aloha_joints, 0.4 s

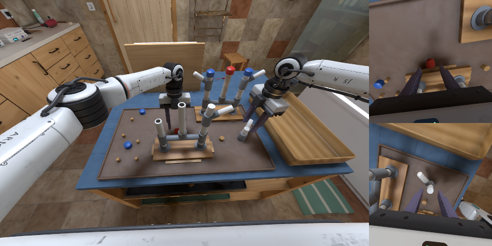R joints 95 55 -102 95 -85 81 -63, 483 -303 122, -1 5 -100, -98 -20 0, 49. L joints 83 -1 -94 42 -83 90 -136, 531 24 67, -21 -1 -98, 3 -100 0, 59. Torso joints 351. Base. Head -2 50. Camera 147 -3 545, 64 -2 -77, -3 -100 0
[1.441, -0.019, -1.645, 0.732, -1.451, 1.578, -2.369, 0.46, 1.663, 0.968, -1.776, 1.650, -1.480, 1.420, -1.103, 0.38, 0.351, 0.000, 0.000, 0.000, -0.033, 0.872]

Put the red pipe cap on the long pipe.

[1.434, -0.022, -1.650, 0.728, -1.458, 1.567, -2.374, 0.46, 1.663, 0.968, -1.776, 1.649, -1.480, 1.419, -1.103, 0.38, 0.351, 0.000, 0.000, 0.000, -0.032, 0.871]
